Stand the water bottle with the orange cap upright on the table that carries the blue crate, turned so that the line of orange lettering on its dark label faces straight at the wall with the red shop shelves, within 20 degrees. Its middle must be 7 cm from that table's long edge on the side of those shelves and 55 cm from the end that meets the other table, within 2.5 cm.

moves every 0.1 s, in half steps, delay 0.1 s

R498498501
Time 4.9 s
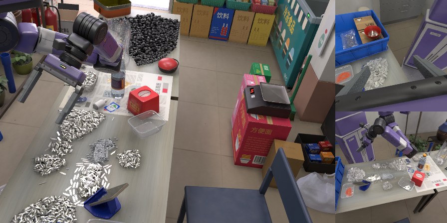C538 R425651430457567440410475536110e458663533

R502496508500498500500
R510494518499494498500
R519492536499488498500
R528488556499482498500
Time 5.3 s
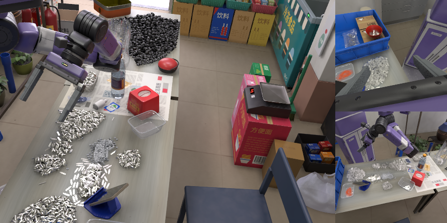C538 R427650434460567438408476532110e456664538

R536484575499476498500
R539482586501472496500
R542482594501470496500e445504580
R538482595501470496500e440508577
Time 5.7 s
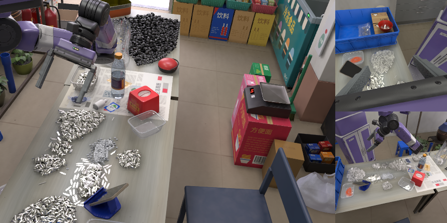C538 R436647453476568431403478513110e446665555

R536484596501468496500e435506573
R533486599501468496500e431504567
R531488599503466495500e428504564
R528488598503466495500
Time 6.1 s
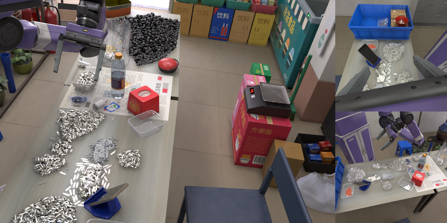C538 R444644474496568427402482488110e431667571

R524490597503466497500
R522494598503464497500e406490562
R517498597503464497500e401490558
R515500596505466494500e396490551
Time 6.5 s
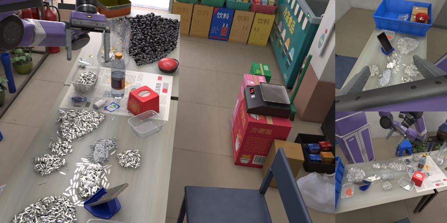C538 R449643496518569430409485462110e411666583

R514502592505466494500e397492540
R509506591503464497500
R508510587503464497500e412508515
R505514584506464498500e405500517
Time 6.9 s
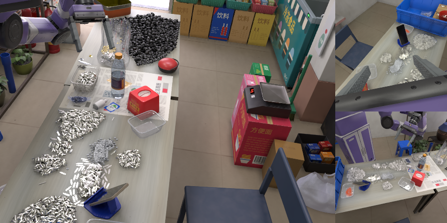C538 R452645517538570439422488439110e390667590

R503518583506464498500e414508506
R502522581506464498500e422518497
R501528579506464498500e415514495
R499532578506464498500e419518487
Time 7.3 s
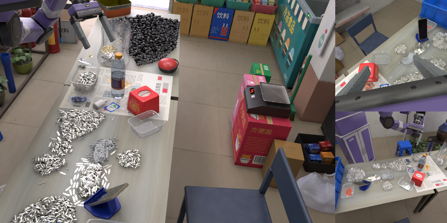C538 R452650535553571454441492419110e371669590

R498536574506464498500
R497542570506464498500
R496548568506464500500e444536469
R495552564504464501500e436528469
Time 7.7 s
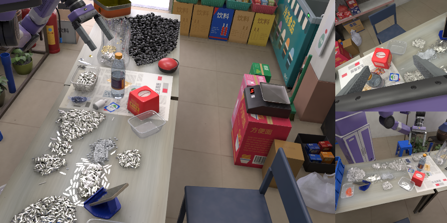C538 R452660551564572473465496406110e358678584

R495556558504466501500e449536463
R496560554506468500500
R497554545504472501500
R498546534504476501500
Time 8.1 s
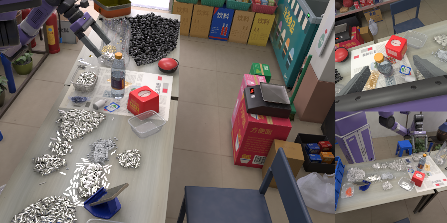C538 R451673563568572491488498401110e350688574

R499536523503482503500
R498524513503488501500
R500512506
R501504502500498500500
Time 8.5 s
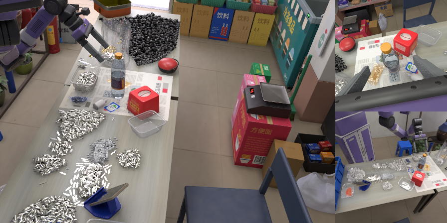C538 R451679567569573498498500400110e349693569

R500498500501498502500
hold
hold
hold
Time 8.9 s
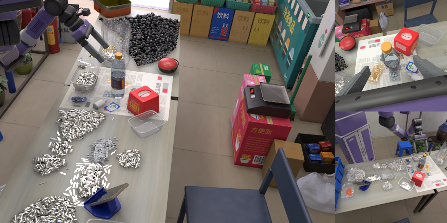C538 R451679567568573499499500400110e349693569

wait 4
R509502503
R520512511
R534526517
R546538521
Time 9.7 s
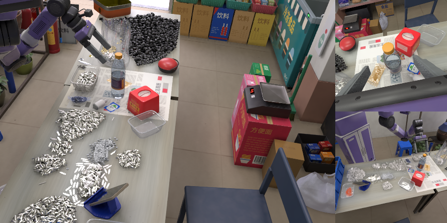C538 R455682570568573499499500400110e351694569

R550554512
R547564498501500497500
R538562488
R527552485
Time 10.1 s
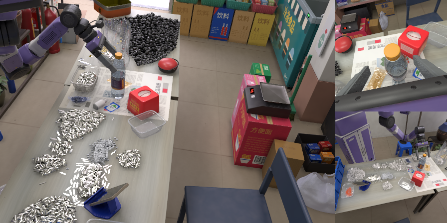C538 R465695570569573499498500400110e356702562

R521542487
R519532492
R515520495
R511510496
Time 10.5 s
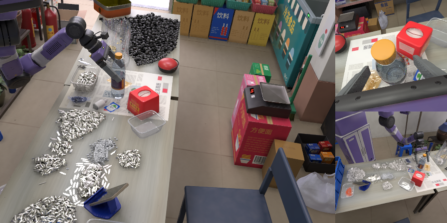C538 R469703569569573499499500400110e357706556

R506504498
hold
hold
R499498498500500500495
hold
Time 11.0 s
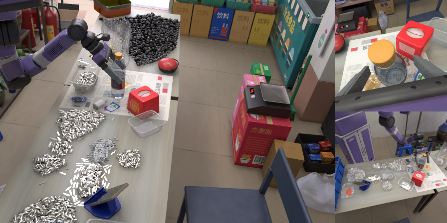C538 R470704569569573499499500400110e358707556

hold
R500498500500500500495
hold
R499498498500500500495
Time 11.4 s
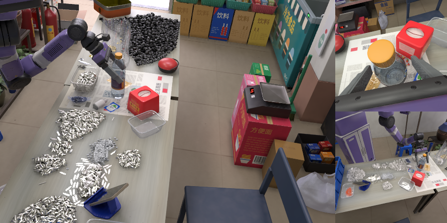C538 R470704569569573499499500400100e358707556

hold
R499498498500500500495
hold
R500498500500500500495
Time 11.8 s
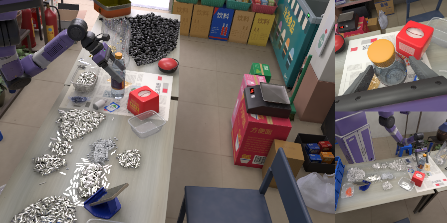C538 R470704568569573499499500400090e358707556

hold
R499498498500500500495
hold
R501496497500500500495
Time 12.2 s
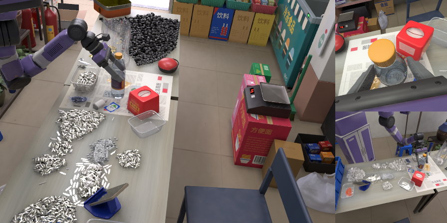C538 R470704568569573499499500400080e358707556

hold
R500498500501500502495
hold
R500498500500500500495
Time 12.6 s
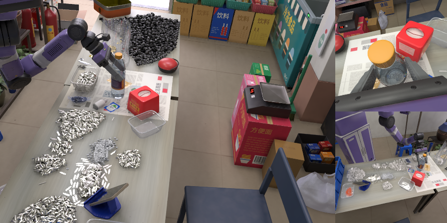C538 R470704569568573499499500400070e358706557

R499498498
R499498498500500500495
hold
R500498500500500500495
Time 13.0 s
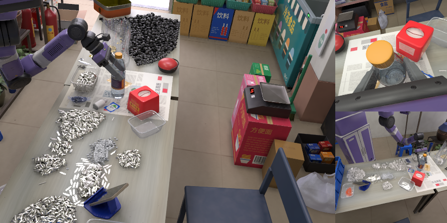C538 R470704568568573499499500400062e358706556

hold
R500498500500500500495
hold
hold
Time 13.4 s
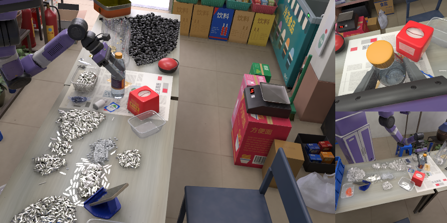C538 R470704569568573499499500400061e358706556

hold
hold
hold
hold
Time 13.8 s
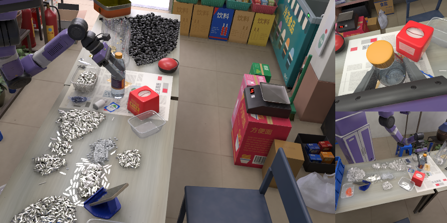C538 R470704569568573499499500400061e358706556

hold
hold
hold
hold
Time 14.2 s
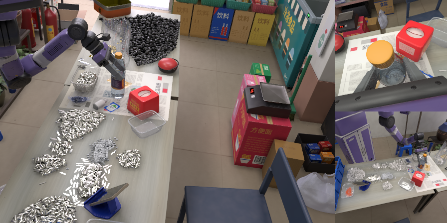C538 R470704569568573499499500400061e358706556

hold
hold
hold
hold
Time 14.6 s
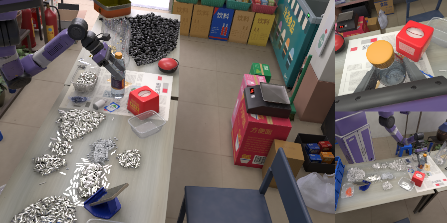C538 R470704569568573499499500400061e358706556

hold
hold
hold
hold
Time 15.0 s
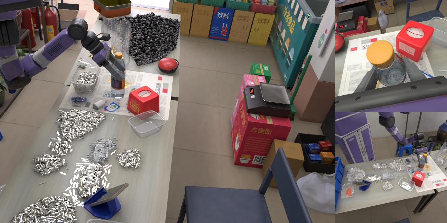C538 R470704569568573499499500400061e358706556

hold
R499484498502500499500
R501466497
R504442499
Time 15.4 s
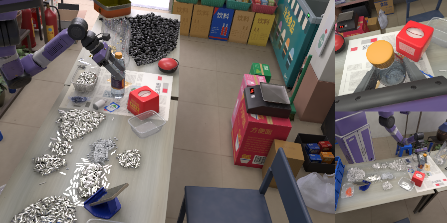C538 R470702569568573499499500400061e358705559

R506418498
R512402490500502500500
R522396483502504499500
R530400470501504497500
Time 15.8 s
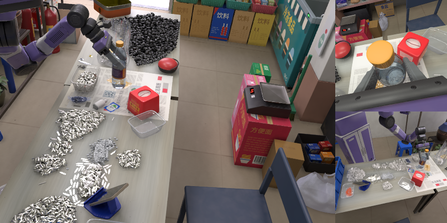C538 R472684567568574498498500400061e366690576

R538410455499504498500
R544426438500506500500
R547438423502506499500
R548454412501506497500
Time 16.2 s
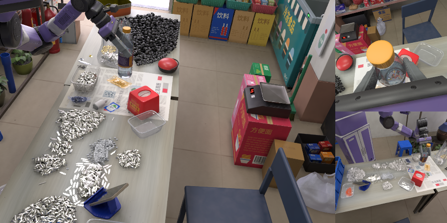C538 R481667556568574496494500400061e383674587

R546468406499506498500
R543480403499506498500
R541486402500506500500e594476486
R538492398500506500500e586462488
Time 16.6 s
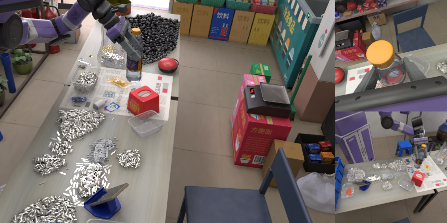C538 R491661536568573493490501401061e404666586

R537498396500506500500e579450490
R535502397500506500500e581464479
R533508398500506500500e585480463
R531510398500506500500
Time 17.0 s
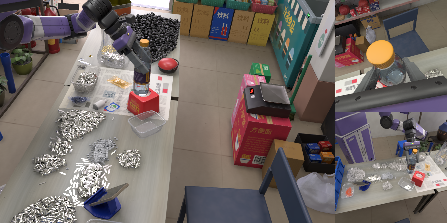C538 R499662513567573490485500401061e422658581

R529512397500506500500
R527516397499506498500
R525520398
R521524399500504500500
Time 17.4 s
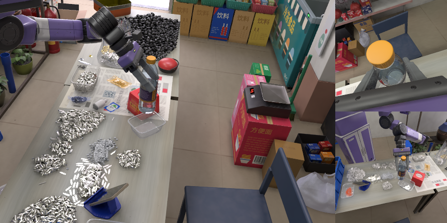C538 R505666490567573488481500402061e439657568

R519526398500506500500
R519528400500506500500
R517532400500506500500
R514536402500506500500
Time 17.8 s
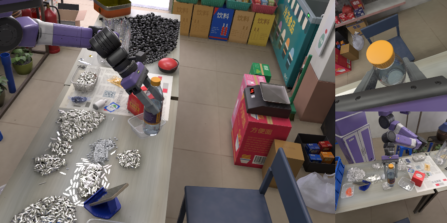C538 R510673468567573485478501402061e451658552

R510540403500506500500
R508544405500506500500
R503550409500506500500
R500556420
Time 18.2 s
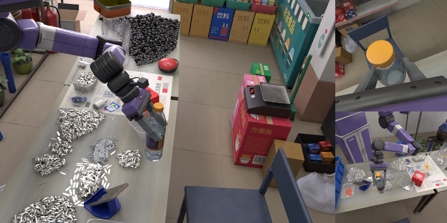C538 R512683447566573483474501403061e458661536

R496562434498504501500
R494558454
R492550475500504500500
R495536491
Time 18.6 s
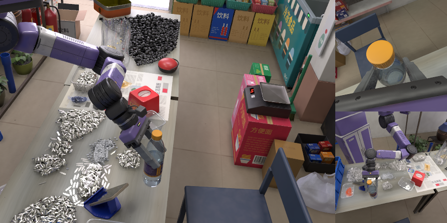C538 R512696434566573481471500404061e458668529

R497522497
R498508501
hold
hold
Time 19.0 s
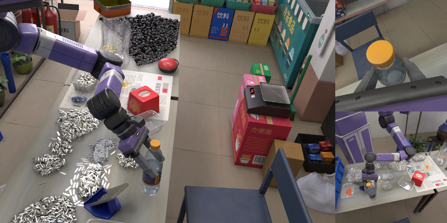C538 R512701433566573480470501404061e457670529

hold
R498496501
hold
R497496503
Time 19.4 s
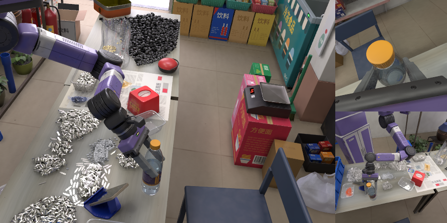C538 R512701433565573480471501404061e457670529

R497494503
hold
hold
hold
